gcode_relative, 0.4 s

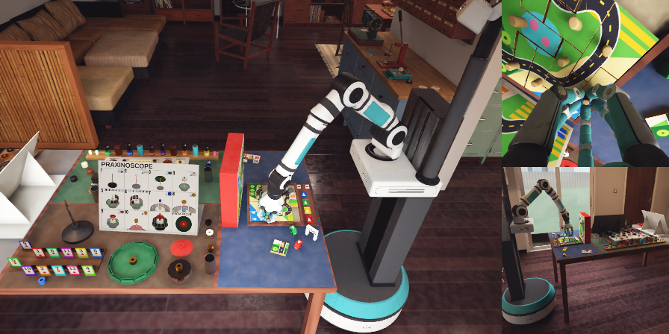R 567 165 816, 14 -16 -98, 34 94 -10, 18, tips 0 -16 146, 16 -5 146, 10 15 147, -10 14 146, -16 -4 146. Base. Camera 680 1213 1880, -3 -80 -60, -100 2 2

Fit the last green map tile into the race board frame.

G91 G1 X-4.6 Y11.1 Z30.1 A1.3 B-0.5 C-5.4 S23.1
M100 (thumb) 0.0 -3.9 0.0
M100 (index) 3.2 -0.9 0.0
M100 (middle) 1.4 3.0 -1.0
M100 (ring) -2.3 2.6 -0.1
M100 (little) -2.4 -1.2 0.6
